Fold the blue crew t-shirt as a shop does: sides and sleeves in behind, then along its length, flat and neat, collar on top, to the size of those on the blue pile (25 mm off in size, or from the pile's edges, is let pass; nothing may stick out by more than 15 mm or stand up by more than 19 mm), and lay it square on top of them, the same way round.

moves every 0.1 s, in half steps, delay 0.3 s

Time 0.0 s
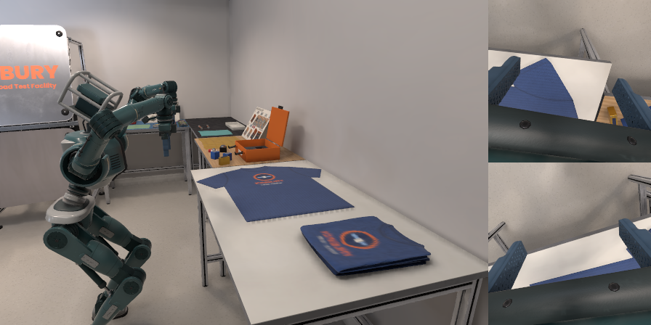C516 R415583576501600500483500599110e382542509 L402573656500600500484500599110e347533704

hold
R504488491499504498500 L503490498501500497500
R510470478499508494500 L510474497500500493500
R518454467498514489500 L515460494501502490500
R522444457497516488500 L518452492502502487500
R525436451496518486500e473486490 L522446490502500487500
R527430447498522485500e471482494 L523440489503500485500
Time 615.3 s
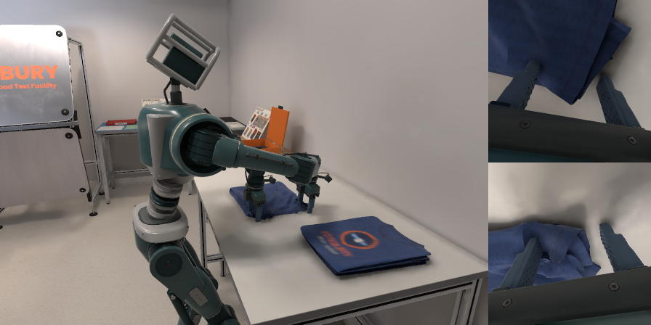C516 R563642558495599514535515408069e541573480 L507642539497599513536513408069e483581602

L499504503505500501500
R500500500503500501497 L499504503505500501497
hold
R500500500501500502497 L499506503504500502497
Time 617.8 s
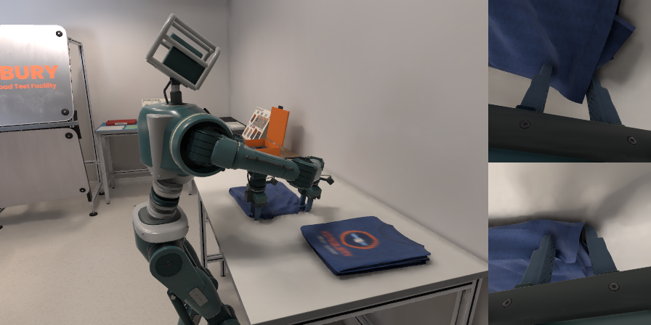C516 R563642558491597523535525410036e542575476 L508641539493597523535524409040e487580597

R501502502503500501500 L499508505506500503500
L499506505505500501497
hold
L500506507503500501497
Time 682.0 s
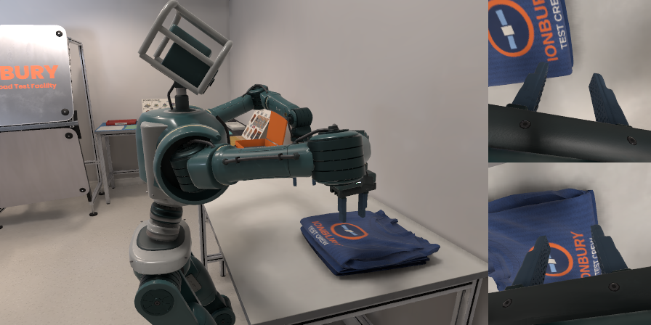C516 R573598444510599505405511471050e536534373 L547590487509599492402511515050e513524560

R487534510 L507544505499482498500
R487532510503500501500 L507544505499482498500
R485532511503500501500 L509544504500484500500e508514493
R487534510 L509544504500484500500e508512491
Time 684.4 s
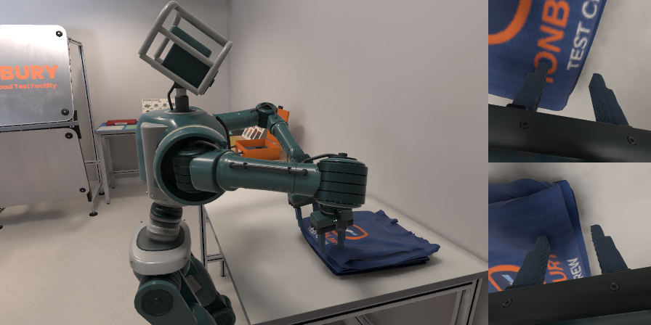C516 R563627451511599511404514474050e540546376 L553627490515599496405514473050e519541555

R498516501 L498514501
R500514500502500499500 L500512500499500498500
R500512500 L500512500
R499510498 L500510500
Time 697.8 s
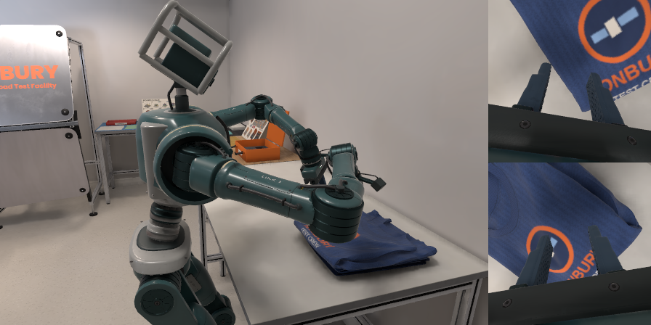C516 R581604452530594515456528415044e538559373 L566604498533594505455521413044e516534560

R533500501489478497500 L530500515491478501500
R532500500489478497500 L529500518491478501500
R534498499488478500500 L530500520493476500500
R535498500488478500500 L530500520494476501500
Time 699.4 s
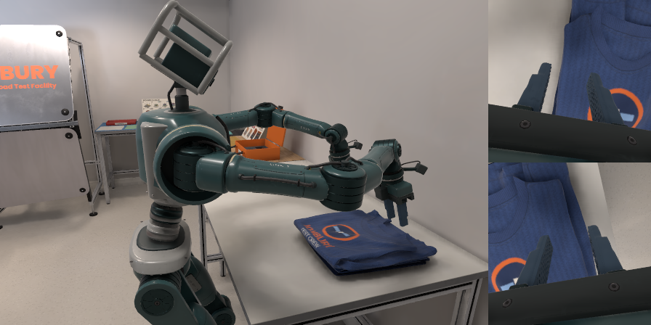C516 R610604452528596500522494403044e546554393 L593604515527596505523498403044e519542557

hold
hold
R511524503 L508522502501500502500
R522546506499500503500 L515544505499500503500
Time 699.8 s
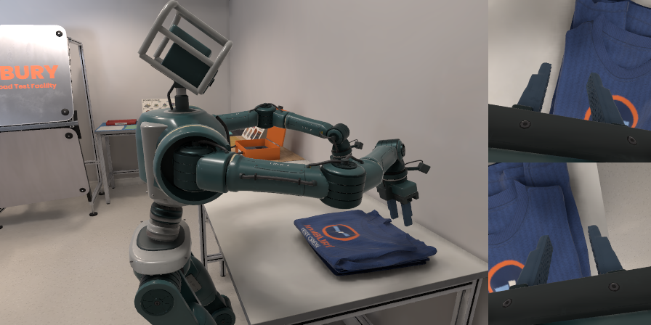C516 R612604451528596500525493404044e547554395 L594604516527596504526497404044e519542557

R526554508 L517554506
R525548507499500503500 L516550507499500503500
R522544506 L512544505
R519542505501500502500 L512540505499500503500
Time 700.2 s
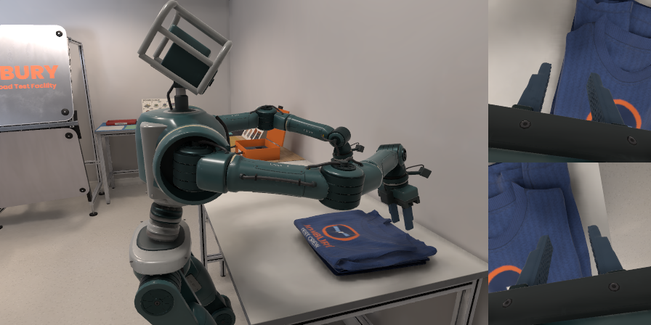C516 R615610452527596500525493404044e547557399 L596610516526596504526497404044e520547555

R515536505501500502500 L509536504
R512530505501500502500 L508532502
R508526502 L506526503500502500500
R506522503498500501500 L504524502499500503500
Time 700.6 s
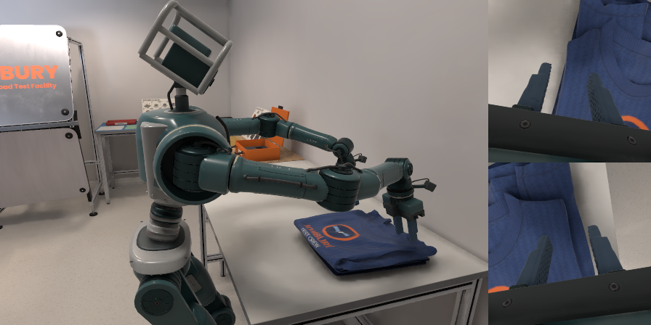C516 R619620453525597500526493404044e548561406 L599620518524597504527497404044e522552551

R505520501 L504520502
R504522502 L504520500
R504520500501500502500 L504520500
R504518500 L504518500
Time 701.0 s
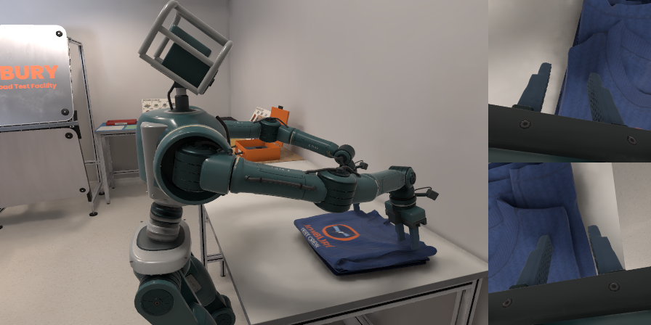C516 R621624454524597500526493404044e547563410 L600625518523597503526497404044e522555549

R503514501 L504514502
R501512502 L501512502499500503500
R503508501 L501508502
R503506501498500501500 L503506501
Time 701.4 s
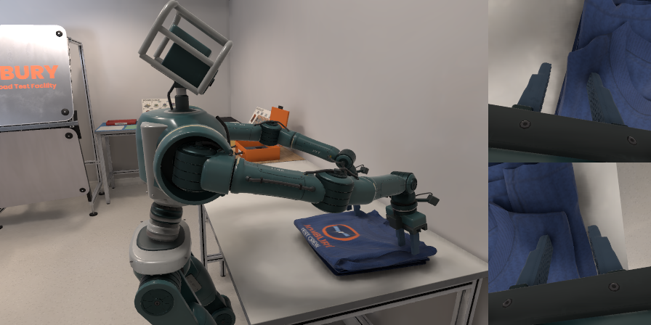C516 R622629454523597500526494404044e547565413 L601630518523597503527497404044e523558547

hold
R500502500 L500502500
hold
hold
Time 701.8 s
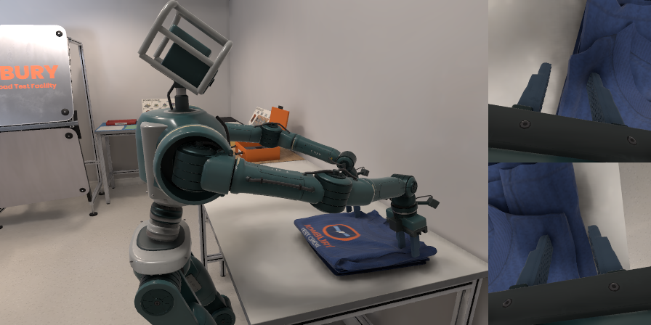C516 R622631454523597499526493404044e547566415 L602631518521598503527497404044e523559545

R501502502500500500497 L502500499503500501497
R499502503 L502500499505500501500
R499502503500500500497 L502500496505500501497
R499502503 L502500496505500501500
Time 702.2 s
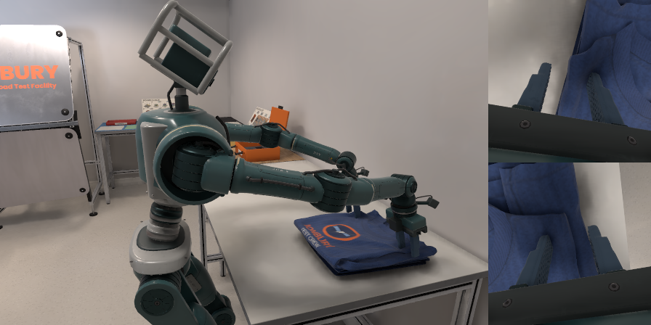C516 R622631454523597499526493404043e547566415 L602631518522598503527497404044e523559546

R499502503500502500497 L501500497505500501497
R499502503 L501500497
R501502502500500500497 L502500499504498500497
R499502503 L502502496
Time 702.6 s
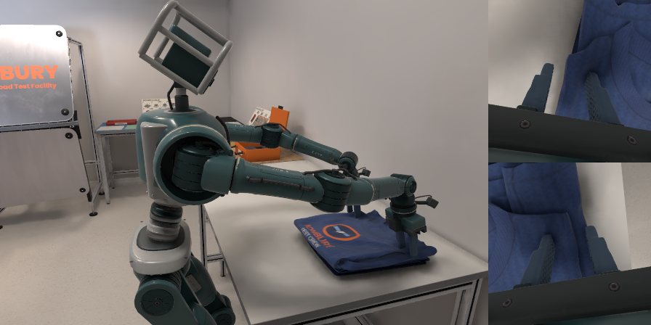C516 R622631455523597499526493404035e547566415 L602631517520598507526501404036e524559542

R499502503500500500497 L502502496503500501497
L501502497
R501502502500500500497 L501500497500500500497
R500502504
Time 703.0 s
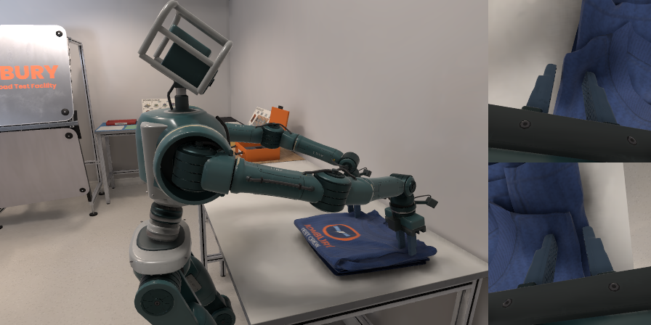C516 R622631456523597499526494404032e547566416 L602631517520597509527503404033e524559541

R500502504500500500497 L502502499500500500497
L502502496
R499500503499500498497 L502502496500500500497
hold
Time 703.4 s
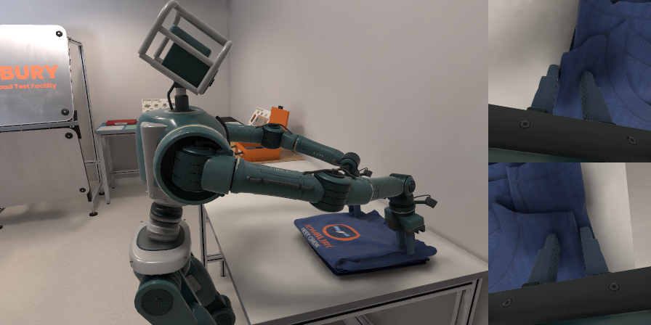C516 R622631456523597500526494404026e547566416 L602631516520598509527504404027e524559540

R501502502498500501497 L501502497500500500497
R499502503
R500502504500500500497 L501500497500500500497
R499502503 L501500495
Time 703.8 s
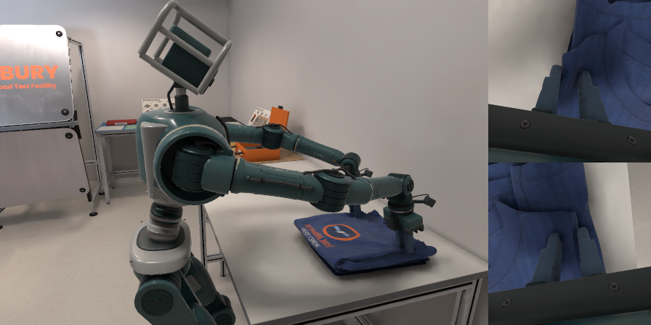C516 R621631457523597499526493404020e547566416 L602631516520598509527504404021e524559539

R499502503500500500497 L501502495500500500497
R499502503 L501502497
R500502504500500500497 L502502499500500500497
R500502504 L502500496
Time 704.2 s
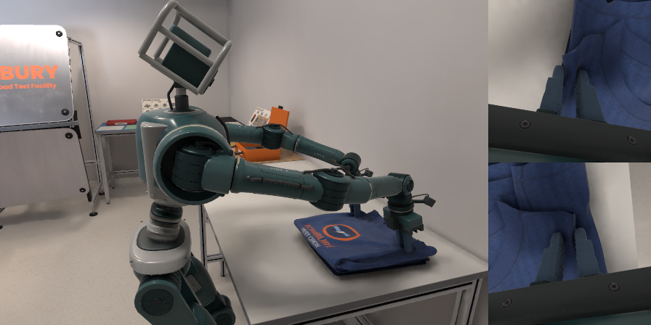C516 R621631458523597499526493404015e547566417 L603631515520598509527504404015e525559539

R499502503500500500497 L502500496500500500497
R500502504 L501502497
R500502504 L501502497
L501502497
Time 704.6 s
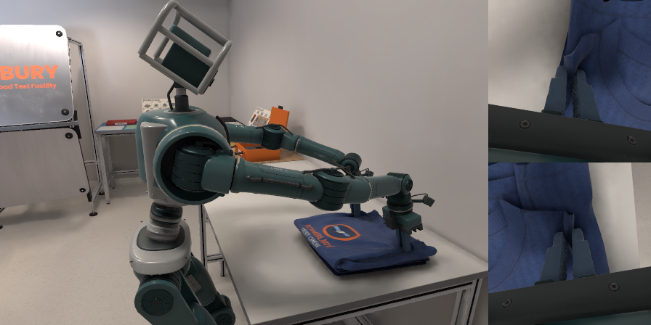C516 R621631458523597499526493404009e547566418 L603631514520598509527504404009e525559538

R499502503
hold
hold
hold
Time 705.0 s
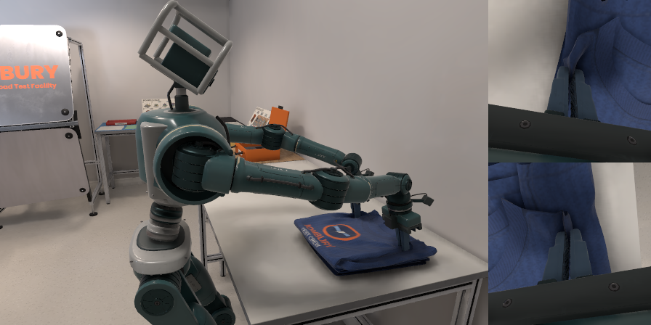C516 R621631459523597499526493404004e547566418 L603631514520598509527504404006e525559537

L502500499500500500490
R500500500
hold
R500498500 L500498500
R501496502 L500496500
R503494501 L503494501
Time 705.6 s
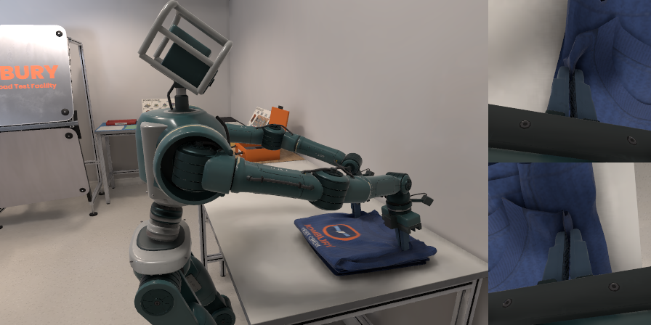C516 R621631459523597499526493404004e547566418 L603631514520598509527504404004e525559537

R503492501 L503490501
R504488500502500499500 L503488501
R504486500501500497500 L504488500502500499500
R504488500 L505488501
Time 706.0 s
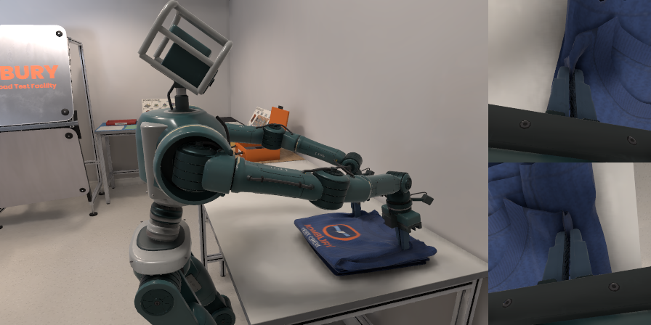C516 R621630459523597499526493404004e547565418 L603630514520598509527504404004e525559537

R504490500501500497500 L505490501501500497500
R505492501 L504492500
R507494500501500497500 L504494500501500497500
R505496501 L507496500501500497500
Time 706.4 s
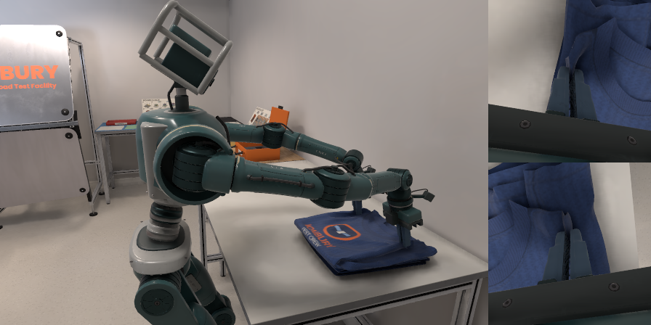C516 R622627459524597499525493404004e547564417 L604627514521597510527504404004e525557537

R507498500501500497500 L508498502501500497500
R507498500502500496500 L508498502501500497500
R510498501501500495500 L509498499501500495500
R512500500501500495500 L510498501501500495500
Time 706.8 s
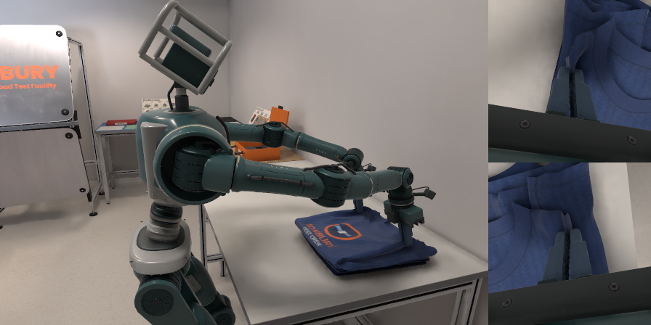C516 R623626459526597500525493404004e547563417 L605626514523597510527504404004e525557537

R510500501501498495500 L513498502501500495500
R512500500501500495500 L513498502501500495500
R514498501501500495500 L512500500503500494500
R513498502501500495500 L513500502503500494500
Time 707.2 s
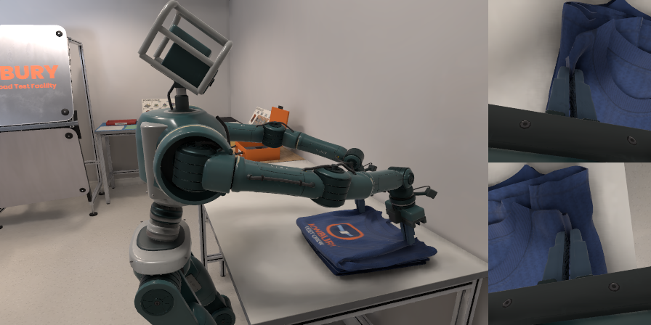C516 R625625460529596501525493403004e547563417 L607625514525596511527504404004e525557536

R513500502503500494500 L514500501503500494500
R514500501502500492500 L514500501502500492500
R509500499 L509500499
R504500500
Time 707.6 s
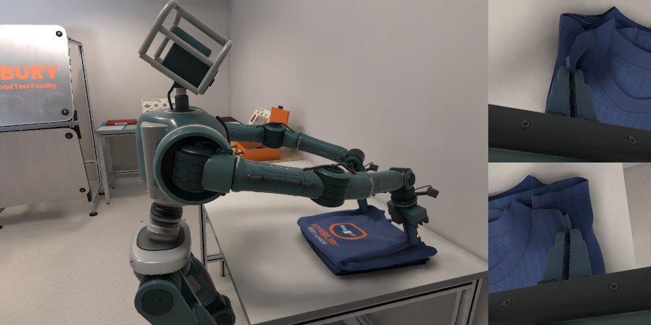C516 R628625460533595502525494404004e547564418 L610625514530595513527504404004e525557535

hold
R500500500
hold
hold
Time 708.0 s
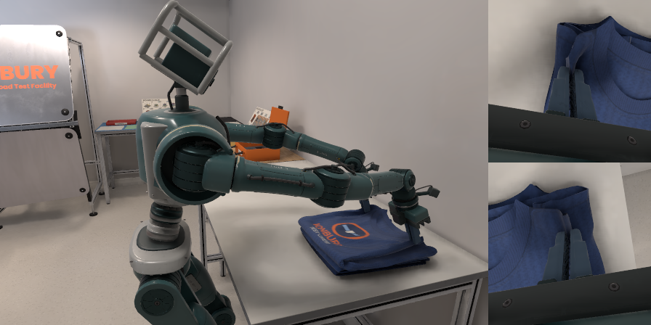C516 R630625460536593503525494403004e547564418 L612625514533593514528504404004e525557534

R502500499 L503500501
R504502500501500497500 L505502501501500497500
R505502501501500495500 L507504500
R507504500501500495500 L507504500501500495500
R509504499501500495500 L509502499503500494500
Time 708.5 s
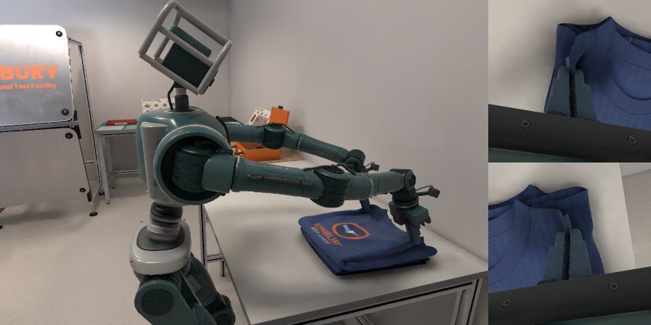C516 R630625460536593503525494403004e547564418 L612625514533593514528504404004e526557534

R510504501501500495500 L511502503503500494500
R510502501503500494500 L512504500501500495500
R510502501503498494500 L512504500500500493500
R509504499501498495500 L512502500502500492500
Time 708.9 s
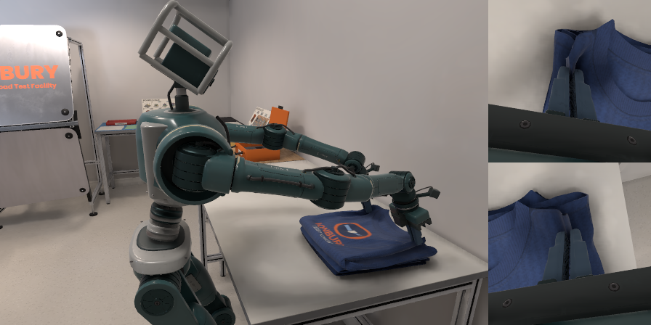C516 R631626460540592504525494403004e547565417 L614626515537592515528505404004e526558533

R510504501500500493500 L510502501503500494500
R508504502501500495500 L510502501501502495500
R507502500501500495500 L510502501501502495500
R506502499501500495500 L507502500
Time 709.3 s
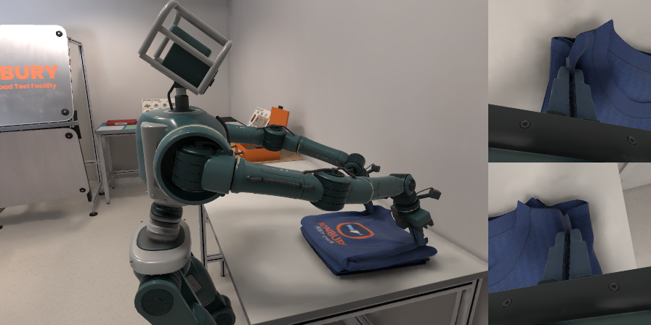C516 R634627460544590506525494403004e547565417 L616627515541590516528505404004e526559532

R506502499 L506502499501500497500
hold
hold
hold
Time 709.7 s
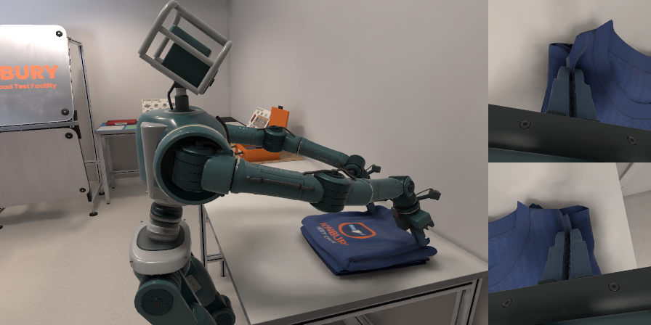C516 R635627460547588507525494403004e547566416 L618627515544588517527505404004e526560531

hold
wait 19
R500502500505498501500 L500502500496500498500
R500502500513498502500 L500504500491502496500
R502504499516496504500 L501504502486504496500
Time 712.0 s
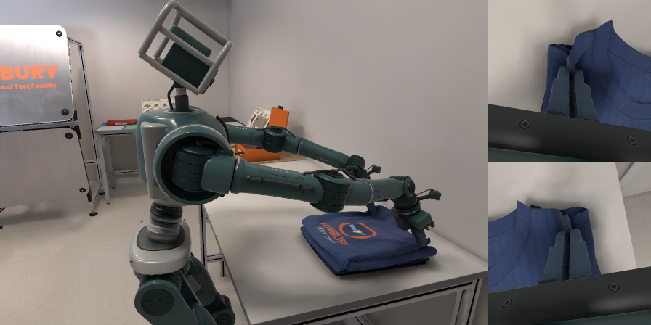C516 R635627460547588507525494403004e547566416 L618627515545588517527505404004e526560531

R501502502519494505500 L501504502484504496500
R500504500522494506500 L500506500483504494500
R500504500522496506500 L499506498483504494500
R502504499516496504500 L500504500484504496500
